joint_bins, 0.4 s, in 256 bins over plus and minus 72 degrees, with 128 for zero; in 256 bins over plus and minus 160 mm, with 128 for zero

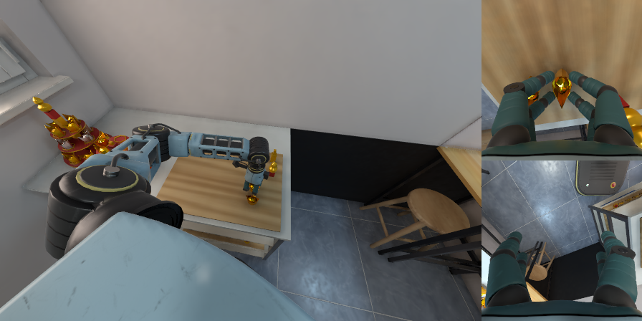R joints 137 102 -112 134 -80 113 126, 300 -368 1061, 0 0 -100, 0 100 0, 112, tips 19 -66 131, 19 66 131, -19 66 131, -19 -66 131. L joints 49 50 -72 110 -119 84 68, 410 192 802, 0 0 -100, 98 20 0, 20, tips 18 18 131, 19 -18 130, -19 -17 131, -19 17 131. Torso joints 702. Base. Head 36 52. Camera 113 43 1395, 50 36 -79, 59 -81 0

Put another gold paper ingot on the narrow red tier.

128 128 128 128 128 128 128 255 128 128 128 128 128 128 128 128 128 128 128 128 128 128 128 128 128 128 128 32 128 127 128 128 129 128 128 128 128 128 127 128 128 128 128 128 128 128
